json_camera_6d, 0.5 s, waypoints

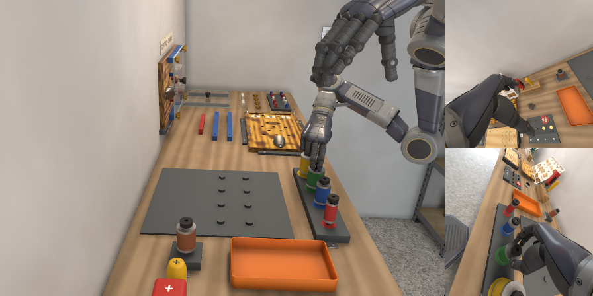R 278 42 1078, -3 92 40, -40 36 -85, 35, tips 15 22 124, 24 71 125, 6 72 125, -10 40 66, -22 39 60. L 191 -105 529, -3 91 41, 97 -7 24, 96, tips 15 12 123, 21 -106 124, 4 -106 125, -13 -107 122, -28 -104 102. Base. Camera 574, 4 -91 -41
{"right": {"position": [0.278, 0.042, 1.078], "rotation": [0.917, 0.188, -0.353, -0.398, 0.355, -0.846], "gripper": 0.035, "thumb": [0.015, 0.022, 0.124], "index": [0.024, 0.071, 0.125], "middle": [0.006, 0.072, 0.125], "ring": [-0.010, 0.040, 0.066], "little": [-0.022, 0.039, 0.060]}, "left": {"position": [0.191, -0.105, 0.529], "rotation": [-0.243, -0.403, 0.882, 0.970, -0.069, 0.235], "gripper": 0.096, "thumb": [0.015, 0.012, 0.123], "index": [0.021, -0.106, 0.124], "middle": [0.004, -0.106, 0.125], "ring": [-0.013, -0.107, 0.122], "little": [-0.028, -0.104, 0.102]}, "base": [0.000, 0.000, 0.000]}

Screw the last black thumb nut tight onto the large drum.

{"right": {"position": [0.276, 0.044, 1.079], "rotation": [0.916, 0.187, -0.355, -0.400, 0.356, -0.844], "gripper": 0.034, "thumb": [0.015, 0.022, 0.124], "index": [0.024, 0.071, 0.125], "middle": [0.006, 0.071, 0.125], "ring": [-0.010, 0.040, 0.065], "little": [-0.021, 0.039, 0.060]}, "left": {"position": [0.189, -0.105, 0.529], "rotation": [-0.243, -0.403, 0.882, 0.970, -0.070, 0.235], "gripper": 0.096, "thumb": [0.015, 0.012, 0.123], "index": [0.021, -0.106, 0.124], "middle": [0.004, -0.106, 0.125], "ring": [-0.013, -0.107, 0.122], "little": [-0.028, -0.104, 0.102]}, "base": [0.000, 0.000, 0.000]}
